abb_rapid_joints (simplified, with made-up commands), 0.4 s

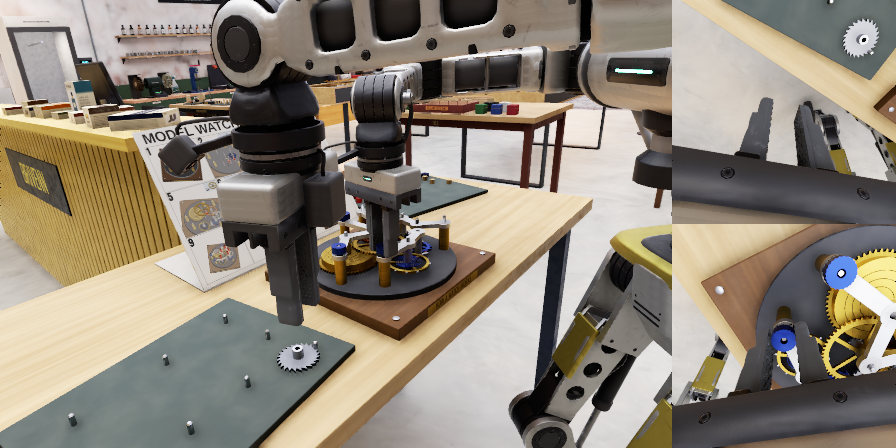R joints 89 12 -91 86 -91 89 -142, 447 3 97, 0 0 -100, 58 -82 0, 21. L joints 109 37 -113 70 -72 86 5, 548 265 167, 0 0 -100, -40 -92 0, 22. Torso joints 424. Base. Camera 506 600 363, 1 -93 -36, -100 1 -7
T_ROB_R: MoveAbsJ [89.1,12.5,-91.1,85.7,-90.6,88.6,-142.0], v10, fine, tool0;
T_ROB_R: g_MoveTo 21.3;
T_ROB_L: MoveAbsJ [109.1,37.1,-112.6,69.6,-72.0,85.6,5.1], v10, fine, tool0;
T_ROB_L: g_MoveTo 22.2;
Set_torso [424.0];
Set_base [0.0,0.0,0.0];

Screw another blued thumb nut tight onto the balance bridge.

T_ROB_R: MoveAbsJ [90.0,12.5,-92.2,85.8,-89.8,87.7,-90.2], v20, fine, tool0;
T_ROB_R: g_MoveTo 0.1;
